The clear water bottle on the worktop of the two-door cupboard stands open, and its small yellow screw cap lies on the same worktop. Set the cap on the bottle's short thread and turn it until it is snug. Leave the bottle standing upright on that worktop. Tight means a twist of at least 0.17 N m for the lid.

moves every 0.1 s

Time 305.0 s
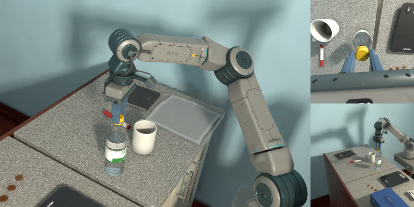C534 R495649450500600500466500406031e577610478

hold
hold
hold
hold
hold
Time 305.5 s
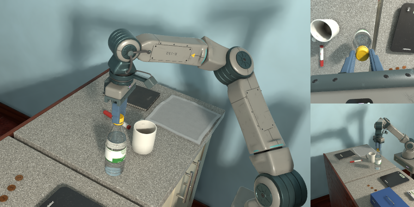C534 R495649450501600500467500406031e577610478

R500502500500511501500
R500505500500525500500
R500508500500536500500
R500509501500544500500
R500510501500547500500
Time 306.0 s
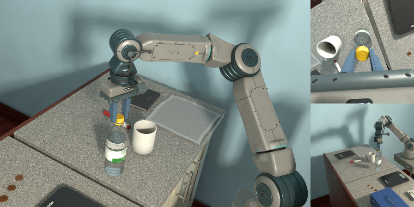C534 R495649450500600500420500440031e579605474

R500511501500548499500
R500511501500544499500
R500511501500532499500
R500511501500521499500
R500512501500517499500
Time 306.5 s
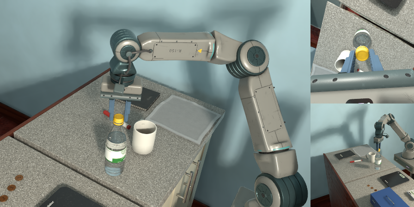C534 R495649450499600500400499497031e581599468

R500512501500516499500
R500511501500516499500
R500511501500516499500
R500511501500520499500
R501512501500531499500
